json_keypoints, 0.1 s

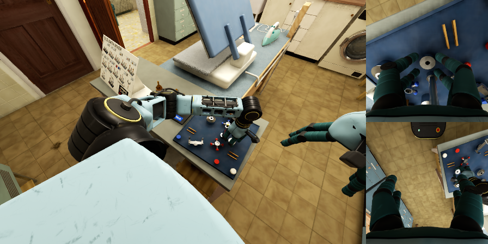R 411 -19 332, 0 0 -100, 0 100 0, 112, tips 19 -66 131, 19 66 131, -19 66 131, -19 -66 131. L 485 192 38, 0 0 -100, -100 6 0, 30, tips 19 23 131, 19 -23 131, -19 -23 131, -19 23 131. Base. Head 54 53. Camera 98 60 634, 35 48 -80, 81 -59 0
{"right": {"points": [411.3, -18.6, 451.9, 411.1, -84.7, 332.1, 411.0, 47.0, 331.8], "thumb": [18.6, -65.8, 131.2], "index": [18.6, 65.7, 131.2], "middle": [-18.6, 65.7, 131.2], "ring": [-18.6, -65.7, 131.2]}, "left": {"points": [484.9, 192.1, 158.3, 460.0, 193.4, 38.2, 510.3, 190.4, 38.4], "thumb": [18.6, 23.2, 131.2], "index": [18.6, -23.4, 131.2], "middle": [-18.6, -23.3, 130.9], "ring": [-18.6, 23.1, 131.2]}, "base": [0.0, 0.0, 0.000], "head": [0.942, 0.933]}

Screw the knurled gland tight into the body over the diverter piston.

{"right": {"points": [411.4, -18.7, 451.9, 411.2, -84.8, 332.0, 411.1, 46.9, 331.8]}, "left": {"points": [484.4, 192.0, 151.1, 459.8, 193.4, 31.0, 509.9, 190.4, 31.2], "thumb": [18.6, 23.6, 131.3], "index": [18.6, -23.5, 131.2], "middle": [-18.6, -23.5, 131.0], "ring": [-18.6, 23.4, 131.2]}, "base": [-0.1, 0.0, 0.000]}
